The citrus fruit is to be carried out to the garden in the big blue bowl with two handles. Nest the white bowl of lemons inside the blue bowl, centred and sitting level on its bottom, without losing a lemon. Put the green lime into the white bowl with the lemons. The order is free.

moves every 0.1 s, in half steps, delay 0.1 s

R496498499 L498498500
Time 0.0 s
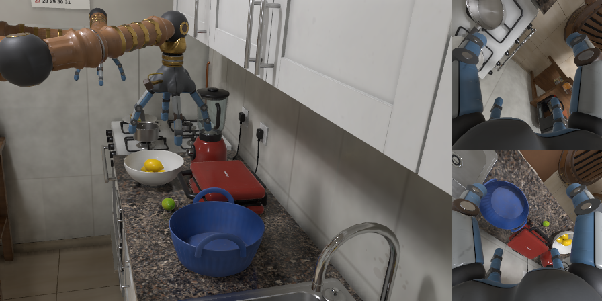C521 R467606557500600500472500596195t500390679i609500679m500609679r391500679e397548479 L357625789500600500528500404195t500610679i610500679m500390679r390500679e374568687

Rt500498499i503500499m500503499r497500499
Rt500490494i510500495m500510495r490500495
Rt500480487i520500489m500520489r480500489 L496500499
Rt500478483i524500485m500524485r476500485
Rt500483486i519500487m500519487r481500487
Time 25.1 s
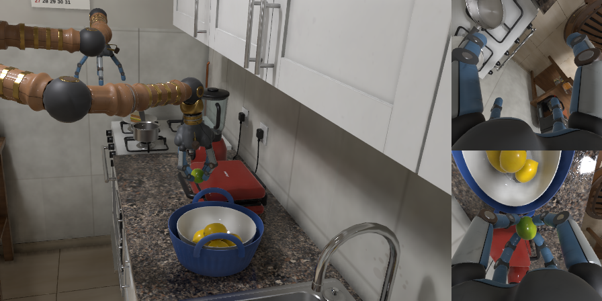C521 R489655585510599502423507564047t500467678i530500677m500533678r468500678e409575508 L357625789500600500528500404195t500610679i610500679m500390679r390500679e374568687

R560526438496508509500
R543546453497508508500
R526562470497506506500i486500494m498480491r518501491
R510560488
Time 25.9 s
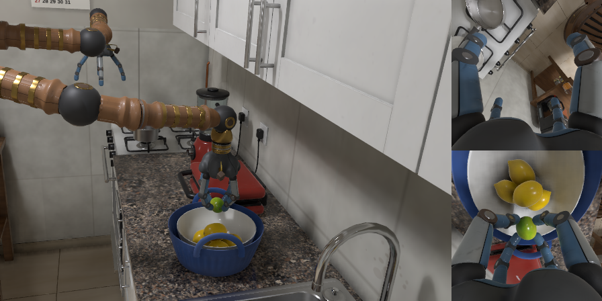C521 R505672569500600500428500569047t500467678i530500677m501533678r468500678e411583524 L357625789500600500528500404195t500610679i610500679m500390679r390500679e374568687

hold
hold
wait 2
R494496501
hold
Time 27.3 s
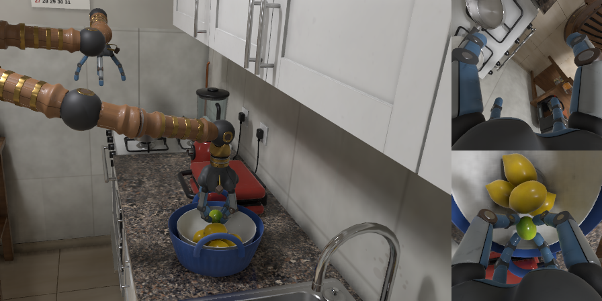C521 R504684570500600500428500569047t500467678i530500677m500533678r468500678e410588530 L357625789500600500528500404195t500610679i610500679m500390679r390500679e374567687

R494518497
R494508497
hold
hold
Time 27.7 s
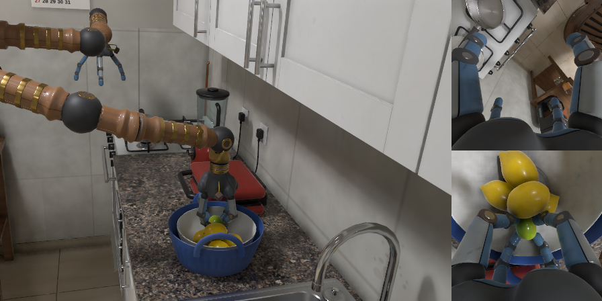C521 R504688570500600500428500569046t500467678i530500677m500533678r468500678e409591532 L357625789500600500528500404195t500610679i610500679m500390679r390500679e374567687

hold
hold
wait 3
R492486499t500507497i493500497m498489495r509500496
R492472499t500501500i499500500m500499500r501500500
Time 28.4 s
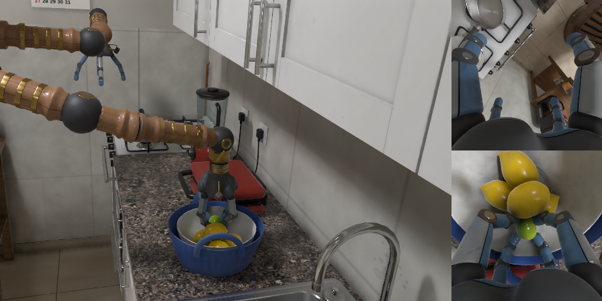C521 R504688570500600500428500569047t500467678i530500677m500533678r468500678e409591532 L357625789500600500528500404195t500610679i610500679m500390679r390500679e374567687

R494454497t500499500i501500500m500501500r499500500
R496438497t500499500i502500500m500501500r499500500
R496420497t500498499i502500499m500501499r499500499
R492408497t500498499i502500499m500502499r498500499e510456490
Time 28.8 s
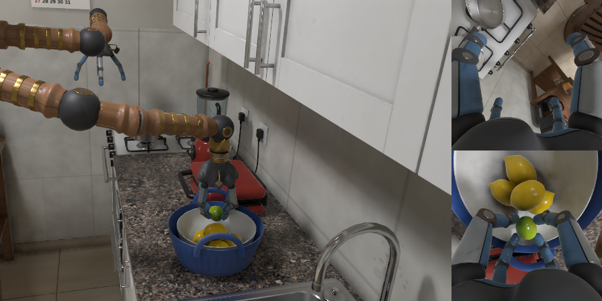C521 R504675570501600500428501569051t500464678i532500678m500535678r466500678e410585524 L357625789500600500528500404195t500610679i610500679m500390679r390500679e374567687

R484404497t500491500i511500500m500509500r490500500e508450479
R470408495t500486501i517500502m500514501r485500501e504456466
R449424489t500482501i520500502m500518501r481500501e494470444
R429442487t500482501i520500501m500519501r481500501e488482433
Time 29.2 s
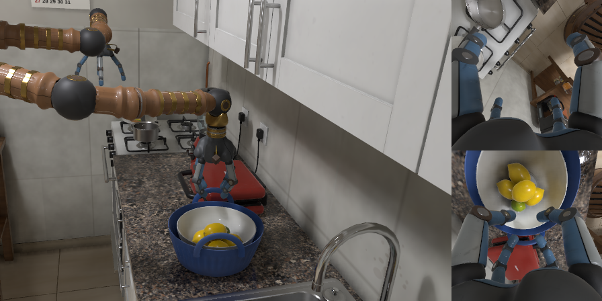C521 R498655569502600499428502569079t500450679i547500679m500548679r452500679e410575510 L357625789500600500528500404195t500610679i610500679m500390679r390500679e374568687

R417460485t500482500i520500500m500519500r481500500e484488432
R411474484t500482500i519500500m500519500r481500500e479498435
R417484485t500487500i515500500m500515500r485500500e480504445
R429488487501500504500e485500461
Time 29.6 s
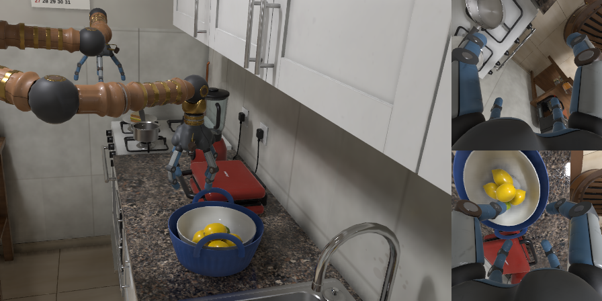C521 R480649566502600499428502569123t500428679i570500679m500571679r430500679e404573492 L357625788500600500528500404195t500610679i610500679m500390679r390500679e374567687

R447492490
R464492495
R480496498
hold
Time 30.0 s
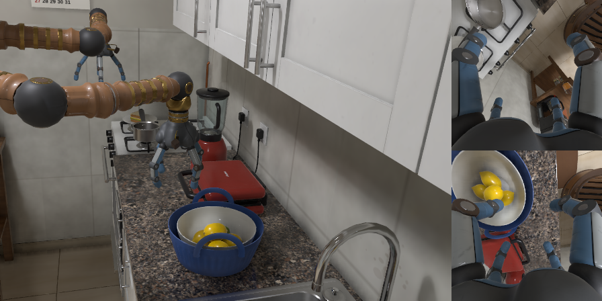C521 R472647565501600500428501569129t500425679i574500679m500574679r426500679e401572486 L357625789500600500528500404195t500610679i610500679m500390679r390500679e374568687

hold
Ri501500500
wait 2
R498498500
R500498500
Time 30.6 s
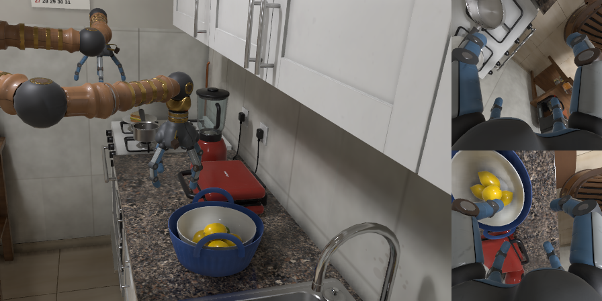C521 R472647564500600500428500569129t500425679i575500679m500574679r426500679e401572486 L357625789500600500528500404195t500610679i610500679m500390679r390500679e374568687

hold
hold
hold
hold
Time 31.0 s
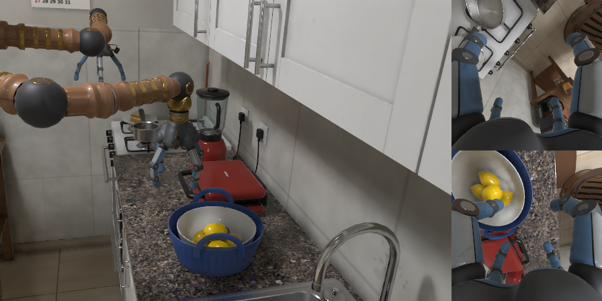C521 R472647565500600500428500569129t500425679i575500679m500574679r426500679e401572487 L357625789500600500528500404195t500610679i610500679m500390679r390500679e374568687

hold
hold
hold
hold
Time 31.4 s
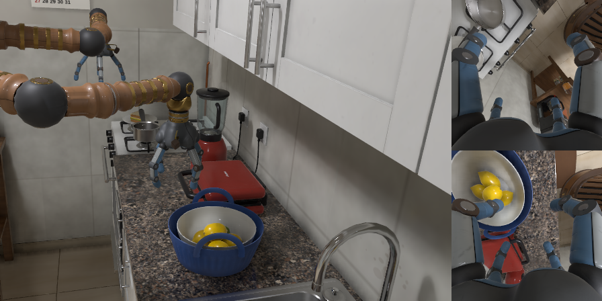C521 R472647565500600500428500569129t500425679i575500679m500574679r426500679e401572487 L357625789500600500528500404195t500610679i610500679m500390679r390500679e374568687

hold
hold
hold
hold
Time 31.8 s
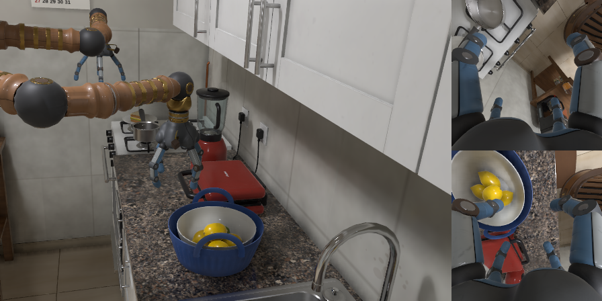C521 R472647565500600500428500569129t500425679i575500679m500574679r426500679e401572487 L357625789500600500528500404195t500610679i610500679m500390679r390500679e374568687

done
